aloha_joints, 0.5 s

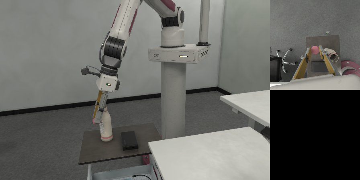R joints -4 66 76 -31 26 -112, 709 -20 684, 27 -21 -94, -61 -79 0, 33. Camera 1177 507 1016, -77 -55 -32, -56 82 -6
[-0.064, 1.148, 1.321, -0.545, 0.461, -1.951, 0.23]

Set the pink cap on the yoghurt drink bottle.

[0.021, 0.951, 1.626, -0.344, 0.239, -2.575, 0.16]
